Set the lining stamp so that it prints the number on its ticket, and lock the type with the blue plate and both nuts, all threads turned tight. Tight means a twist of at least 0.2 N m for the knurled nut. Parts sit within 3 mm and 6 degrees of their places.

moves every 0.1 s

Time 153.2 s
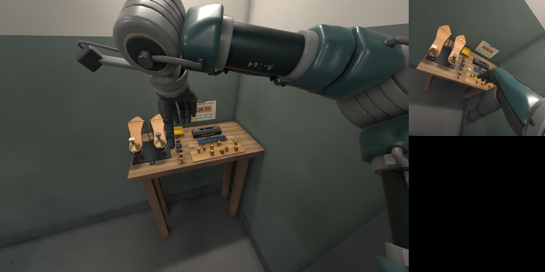C533 R481546325500600500499500600096t515488623i521606624m504606625r487607622l472604602e563512294 E500533

R499500499
R499499499
R499496499e500497500
R499492499e500493500
R499488499e500488501
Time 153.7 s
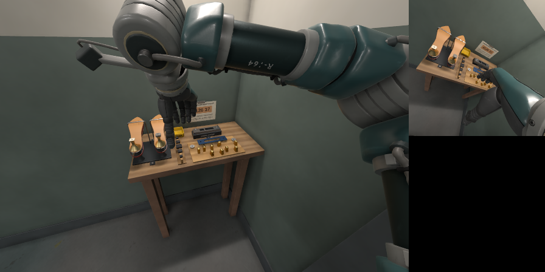C533 R481546325500600500499500600096t515488623i521606624m504606625r487607622l472604602e563511294 E500533

R499485499e500485501
R499481499e500482501
R499478499e500480500
R499475499e500478500
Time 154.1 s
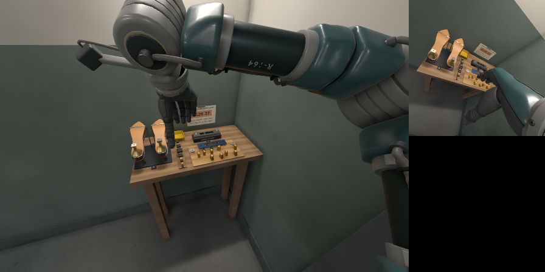C533 R481546325500600500499500600096t515488623i521606624m504606625r487607622l472604602e563511294 E500533

R499473498e499477499
R499476498e500478500
R499478499e500478500
R499477499e500478500
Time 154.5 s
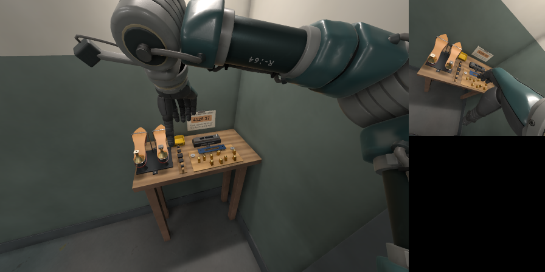C533 R481545325500600500499500600096t515488623i521606624m504606625r487607622l472604602e563511294 E500533

R499478499e500479501
R498477498e500478501
R498477499e500478501
R499476499e500478500
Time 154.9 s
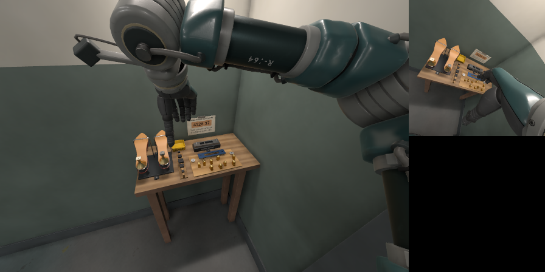C533 R480545325500600500499500600096t515488623i521606624m504606625r487607622l472604602e563511294 E500533

R499478499e500479500
R499479499e500479500
R499480499e500480501
R499478498e500479501
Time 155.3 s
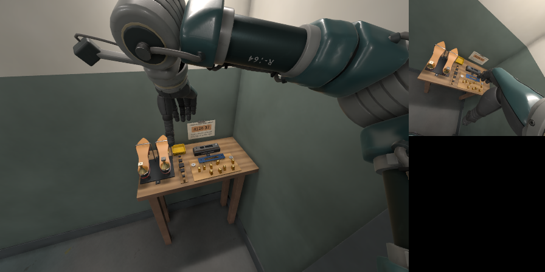C533 R481545325500600500499500600096t515488623i521606624m504606625r487607622l472604602e563511294 E500533

R499478498e500479501
R499478498e500479500
R499480499e500480500
R499479499e500480500
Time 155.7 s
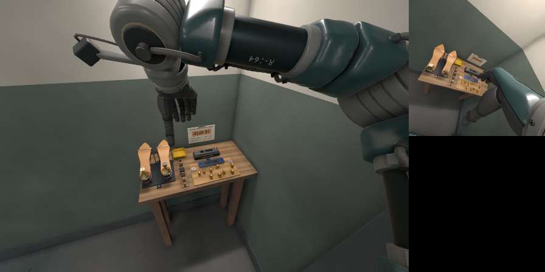C533 R481545325500600500499500600096t515488623i521606624m504606625r487607622l472604602e563511294 E500533

R498479499e500480501
R498478499e500479501
R498477499e500478501
R499477499e500478500
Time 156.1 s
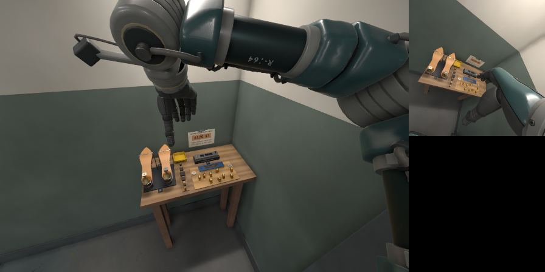C533 R480545325500600500499500600096t515488623i521606624m504606625r487607622l472604602e563511294 E500533

R499478498e501479500
R499479498e501480500
R499480498e500480501
R499478499e500479501
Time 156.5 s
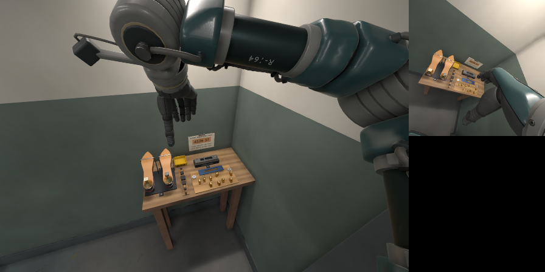C533 R481545325500600500499500600096t515488623i521606624m504606625r487607622l472604602e563511294 E500533

R499477499e500478501
R498477499e500478500
R498478498e500479500
R499479498e500480501
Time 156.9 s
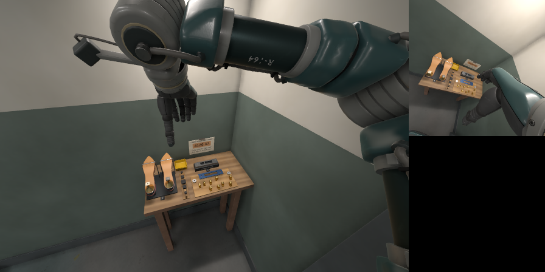C533 R480545325500600500499500600096t515488623i521606624m504606625r487607622l472604602e563511293 E500533

R499479499e501479501
R499479499e501478501
R498479499e500478501
R498482498e501480502
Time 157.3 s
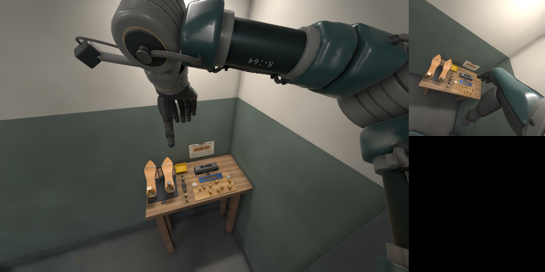C533 R481545325500600500499500600096t515488623i521606624m504606625r487607622l472604602e563511294 E500533

R498486498e501484501
R499490499e501490501
R499494499e500495500
hold
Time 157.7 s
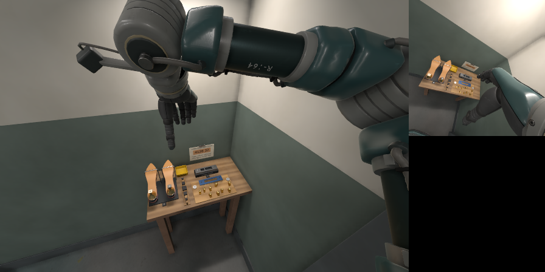C533 R481547325500600500499500600096t515488623i521606624m504606625r487607622l472604602e563512294 E500533

hold
hold
Rm500497500
Ri498500500m500480498r500487501l500497502
Ri496500500m501453483r500460494l502476507
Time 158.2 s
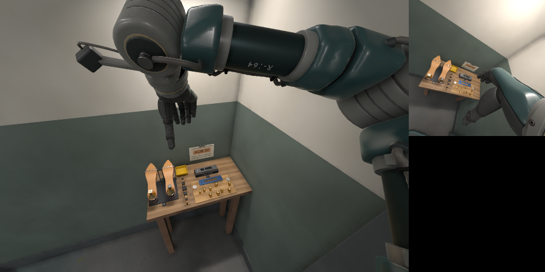C533 R481547325500600500499500600096t515488623i521606624m504599625r487603622l472604603e563511294 E500533

Ri495500500m502446459r502440468l506444494
Rm502463455r503452451l507441464
Ri498500500m501487470r502479456l504465454
Rr501496477l501494469
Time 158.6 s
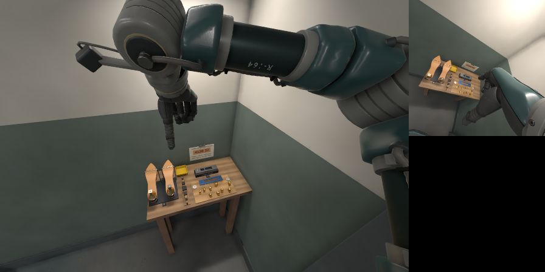C533 R480547325500600500499500600071t515488623i516604624m506544578r490540575l479537573e563511294 E500533

Rm500500496l500501487
R499499499l500501496
Rr500500498 B502501501
Rl501500499 B508503504
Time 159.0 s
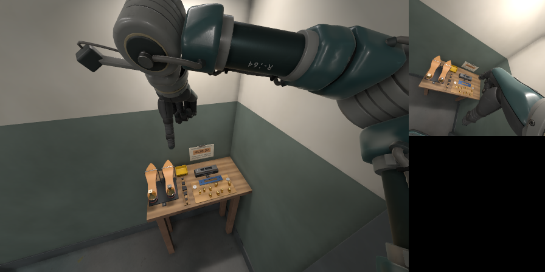C533 R481546325500600500499500600072t515488623i515606624m506544574r490540567l478539561e563511294 E500533

B515506508
B523510512
B530513515
B536516518
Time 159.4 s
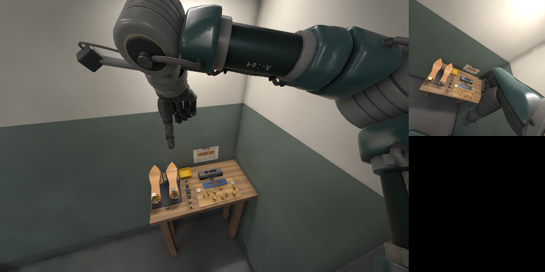C533 R480546326500600500499500600072t515488623i515606624m506544574r490540566l479539560e562512295 E500533

B541518521
B545519523
B549521525
B551522527
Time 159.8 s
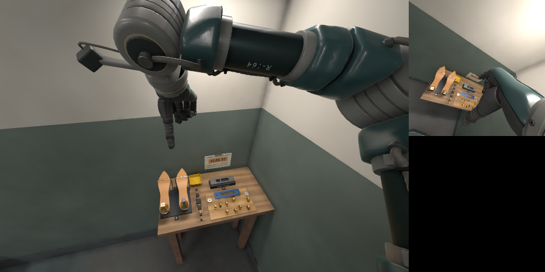C533 R480546325500600500499500600072t515488623i515606624m506544574r490540566l479539560e563512294 E500533

B553523528
B553523528
B553523527
B551523526
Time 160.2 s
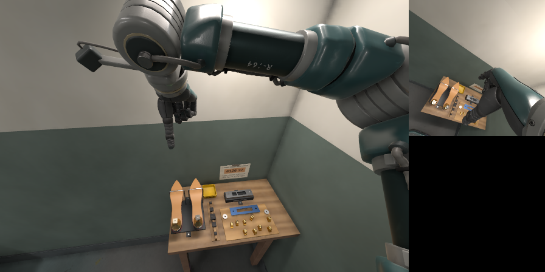C533 R480546325500600500499500600072t515488623i515606624m506544574r490540566l479539560e563511293 E500533

R499499497 B548521525
B545520523
B540517521
B535515518
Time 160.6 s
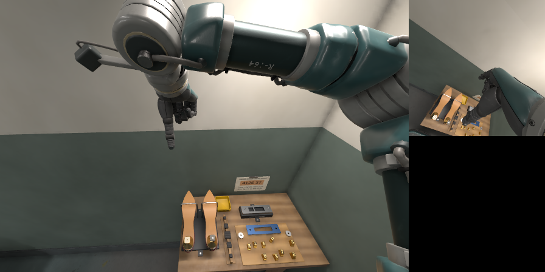C533 R481546324500600500499500600072t515488623i515606624m506544574r490540566l479539560e563511293 E500533

B529512515
B523509511
B515506508
B507503504
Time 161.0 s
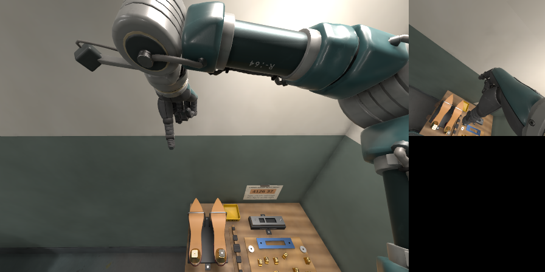C533 R481546324500600500499500600072t515488623i515606624m506544574r490540566l479539560e564511292 E500533

hold
hold
hold
hold
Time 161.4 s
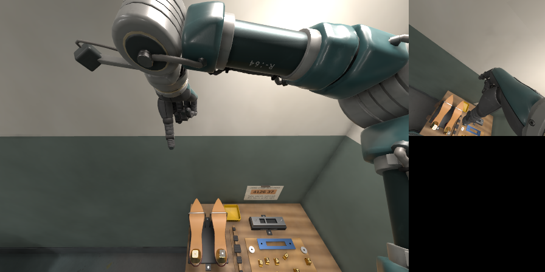C533 R481546324500600500499500600072t515488623i515606624m506544574r490540566l479539560e563511294 E500533

hold
hold
hold
hold
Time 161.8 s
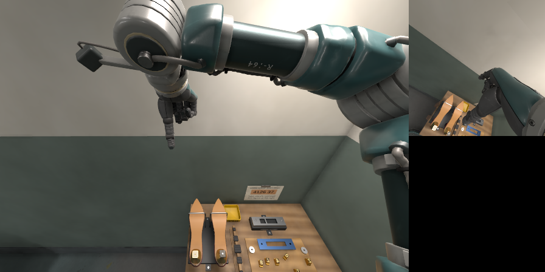C533 R481546325500600500499500600072t515488623i515606624m506544574r490540566l479539560e563511294 E500533

hold
hold
hold
R497501498499500501500
R495505496497501504500
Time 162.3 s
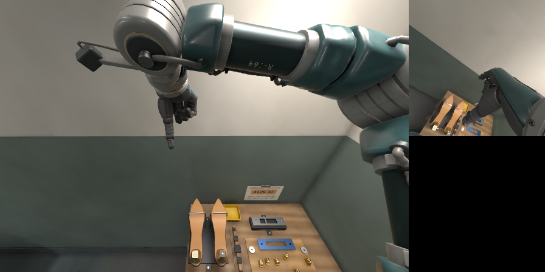C533 R480546325500600499499501600072t515488623i515606624m506544574r490540566l479539560e563512294 E500533

R493509493494501507500e505505502
R490513490491502511500e507505501
R487515487487503514500e509507502
R483517483483505518500e511511504
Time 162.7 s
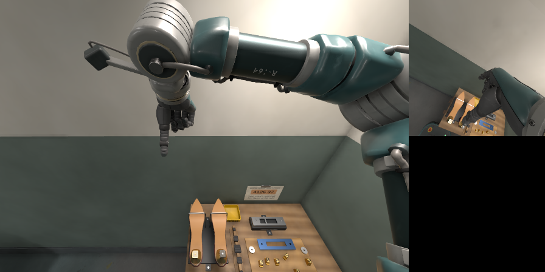C533 R476551321485598487501513599072t515488623i515606624m506544574r490540566l479539560e566514295 E500533

R481516480479508522500e513514504
R479515476475511524500e516516504
R478511474470513526500e517518503
R477506473466517528500e519520503
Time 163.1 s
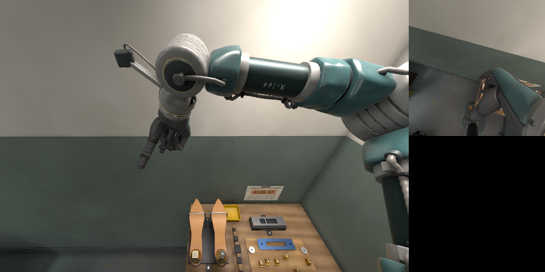C533 R467557311451578460505548588072t515488623i515606624m506544574r490540566l479539560e571520296 E500533

R478499475461521529500e521522502
R480492479455524529500e522523501
R483485486450527528500e522525500
R487480496445530527500e523525498
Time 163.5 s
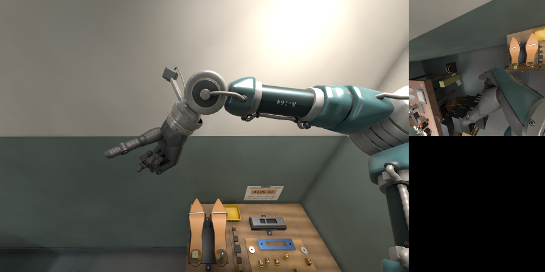C533 R458552302414521453499591542072t515488623i515606624m506544574r490540566l479539560e580528296 E500533

R492480508441532526500e523527497
R499482521437534524500e524529496
R508488533434535522500e523529494
R516498542432535521500e525528491
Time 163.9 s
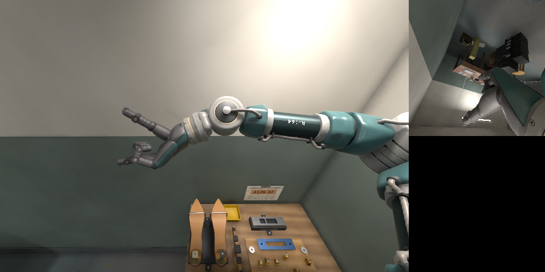C533 R457543312406468508467587464072t515488623i515606624m506544574r490540566l479539560e589538294 E500533

R524511548431535520500
R531525550431535520500
R537539547431535519500
R542552541433535518500
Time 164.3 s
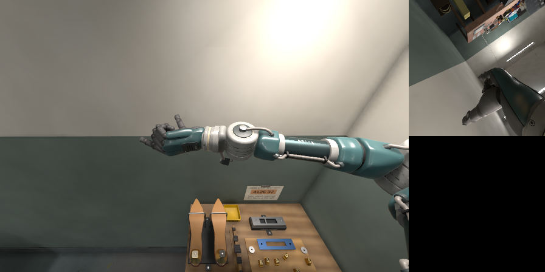C533 R470552335436490576423515438072t515488623i515606624m506544574r490540566l479539560e597549290 E500533

R545562531436536516500
R547569519439536514500
R547572506443535513500
R546571495447534511500
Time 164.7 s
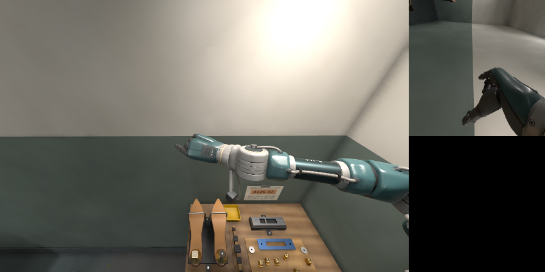C533 R491583345474555579407463496072t515488623i515606624m506544574r490540566l479539560e605557283 E500533

R543567485452533509500
R539561478457531506500e512507486
R535554473462528503500
R531545471468525502500
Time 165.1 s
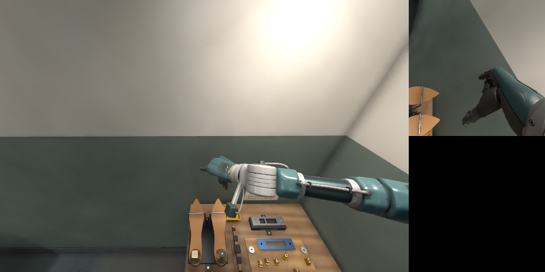C533 R509610336494592538423471557072t515488623i515606624m506544574r490540566l479539560e609562278 E500533

R525537470473522501500
R520528473478518499500
R515521478483514499500
R510514483488510499500
